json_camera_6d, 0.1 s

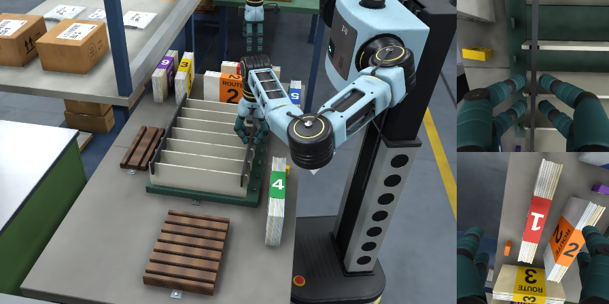R 85 -400 1513, -2 78 62, 8 62 -78, 112, tips 19 -66 131, 19 66 131, -19 66 131, -19 -66 131. L 68 -45 1232, -1 78 62, -99 -11 12, 13, tips 19 14 131, 19 -15 131, -19 -15 131, -19 15 131. Base. Camera 811, 2 -78 -62
{"right": {"position": [0.085, -0.400, 1.513], "rotation": [0.996, -0.035, 0.080, 0.084, 0.623, -0.777], "gripper": 0.112, "thumb": [0.019, -0.066, 0.131], "index": [0.019, 0.066, 0.131], "middle": [-0.019, 0.066, 0.131], "ring": [-0.019, -0.066, 0.131]}, "left": {"position": [0.068, -0.045, 1.232], "rotation": [-0.166, 0.611, -0.774, -0.986, -0.109, 0.125], "gripper": 0.013, "thumb": [0.019, 0.014, 0.131], "index": [0.019, -0.015, 0.131], "middle": [-0.019, -0.015, 0.131], "ring": [-0.019, 0.015, 0.131]}, "base": [0.000, 0.000, 0.000]}

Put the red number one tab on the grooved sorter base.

{"right": {"position": [0.085, -0.400, 1.514], "rotation": [0.996, -0.035, 0.079, 0.084, 0.624, -0.777], "gripper": 0.112, "thumb": [0.019, -0.066, 0.131], "index": [0.019, 0.066, 0.131], "middle": [-0.019, 0.066, 0.131], "ring": [-0.019, -0.066, 0.131]}, "left": {"position": [0.073, -0.056, 1.204], "rotation": [-0.165, 0.611, -0.774, -0.986, -0.109, 0.125], "gripper": 0.035, "thumb": [0.019, 0.029, 0.131], "index": [0.019, -0.029, 0.131], "middle": [-0.019, -0.029, 0.131], "ring": [-0.019, 0.029, 0.131]}, "base": [0.000, 0.000, 0.000]}
